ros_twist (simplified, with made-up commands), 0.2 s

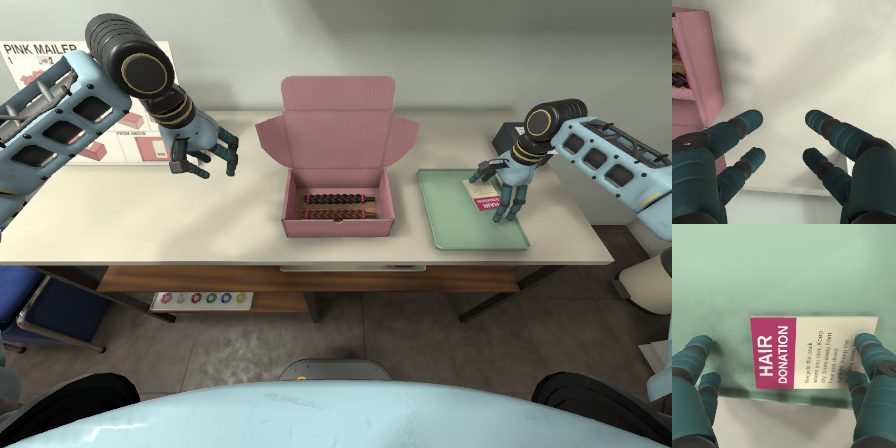R 539 -404 785, 1 0 -100, 99 15 1, 112, tips 18 -65 131, 19 65 131, -19 65 131, -19 -66 131. L 502 239 931, 24 0 -97, -9 100 -2, 33, tips 19 25 131, 19 -25 131, -19 -24 131, -19 25 131. Base. Head 0 56. Camera 124 -1 1280, 55 0 -83, 0 -100 0

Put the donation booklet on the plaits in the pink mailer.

right_twist: {linear: {x: 0.078, y: 0.011, z: 0.051}, angular: {x: 0.00, y: 0.00, z: 0.00}}
right_gripper: {position: 0.112}
right_thumb: {thumb_x: 0.000, thumb_y: 0.000, thumb_z: 0.000}
right_index: {index_x: 0.000, index_y: 0.005, index_z: -0.001}
right_middle: {middle_x: 0.000, middle_y: 0.000, middle_z: 0.000}
right_ring: {ring_x: 0.000, ring_y: 0.000, ring_z: 0.000}
left_twist: {linear: {x: 0.000, y: 0.000, z: 0.000}, angular: {x: 0.00, y: 0.00, z: 0.00}}
left_gripper: {position: 0.033}
left_thumb: {thumb_x: 0.000, thumb_y: 0.000, thumb_z: 0.000}
left_index: {index_x: 0.000, index_y: 0.000, index_z: 0.000}
left_middle: {middle_x: 0.000, middle_y: 0.000, middle_z: 0.000}
left_ring: {ring_x: 0.000, ring_y: 0.000, ring_z: 0.000}
cmd_vel: {linear: {x: 0.000, y: 0.000}, angular: {z: 0.00}}
head: {pan: 0.00, tilt: 0.00}
